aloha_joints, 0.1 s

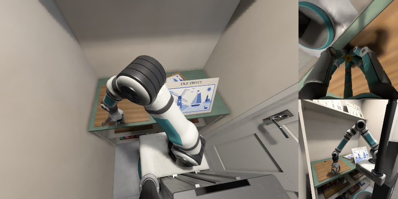R joints -52 31 116 0 33 62, 350 373 25, 0 0 -100, 99 -17 0, 20, tips 0 -18 146, 18 -6 146, 11 15 146, -11 14 146, -17 -5 147. Torso joints 644. Base. Head -8 56. Camera 12 180 777, 55 -8 -83, -13 -99 0
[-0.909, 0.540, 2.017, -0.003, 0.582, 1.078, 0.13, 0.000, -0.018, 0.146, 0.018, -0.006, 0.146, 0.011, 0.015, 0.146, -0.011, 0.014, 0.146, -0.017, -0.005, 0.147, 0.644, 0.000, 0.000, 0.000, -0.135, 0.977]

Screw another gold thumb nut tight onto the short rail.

[-0.909, 0.540, 2.017, -0.003, 0.582, 1.078, 0.03, 0.000, -0.007, 0.141, 0.004, -0.002, 0.138, 0.002, 0.002, 0.138, -0.001, 0.002, 0.138, -0.001, -0.001, 0.137, 0.644, 0.000, 0.000, 0.000, -0.136, 0.977]
